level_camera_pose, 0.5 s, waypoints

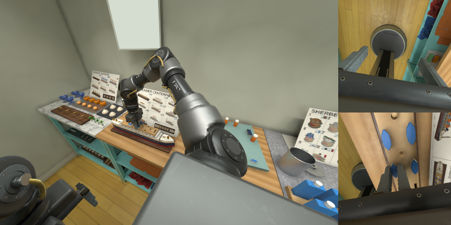R -214 515 562, 1 100 -1, 40 0 92, 13. L -228 363 51, 0 100 0, 45 0 89, 110. Base. Head -63 35. Camera 631, 0 58 81, 100 0 0
R446629391501600499540500592013 L443591263500600500545500589110 B500500500 E500500

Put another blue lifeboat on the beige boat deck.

R446629391501600499540500592024
